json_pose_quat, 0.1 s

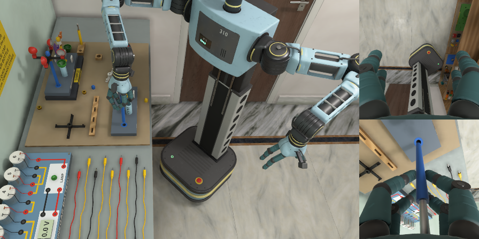R 494 -142 198, 22 8 -97, -32 95 0, 8, tips 19 -10 130, 19 15 130, -19 6 131, -19 -5 131. L 252 470 239, 0 0 -100, 77 -64 0, 112, tips 19 66 131, 19 -66 131, -19 -66 131, -19 66 131. Base. Camera 941 525 1139, -48 -38 -79, -70 71 8
{"right": {"position": [0.494, -0.142, 0.198], "rotation": [0.113, -0.161, 0.980, 0.021], "gripper": 0.008, "thumb": [0.019, -0.010, 0.130], "index": [0.019, 0.015, 0.130], "middle": [-0.019, 0.006, 0.131], "ring": [-0.019, -0.005, 0.131]}, "left": {"position": [0.252, 0.470, 0.239], "rotation": [0.002, 0.907, 0.422, -0.001], "gripper": 0.112, "thumb": [0.019, 0.066, 0.131], "index": [0.019, -0.066, 0.131], "middle": [-0.019, -0.066, 0.131], "ring": [-0.019, 0.066, 0.131]}, "base": [0.000, 0.000, 0.000]}

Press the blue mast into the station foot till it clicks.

{"right": {"position": [0.494, -0.143, 0.198], "gripper": 0.000, "thumb": [0.019, -0.003, 0.127], "index": [0.019, 0.002, 0.125], "middle": [-0.019, -0.007, 0.124], "ring": [-0.019, 0.008, 0.124]}, "left": {"position": [0.251, 0.470, 0.239]}}
